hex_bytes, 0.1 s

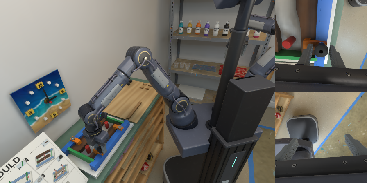R 629 455 1048, 0 100 0, 98 0 20, 110. L -225 641 479, 0 100 0, 89 0 -46, 39. Base. Camera 1591, -4 56 83, 100 7 0

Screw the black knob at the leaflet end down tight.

8008008008008008000007F97FF7FE8087F8720A63800800800
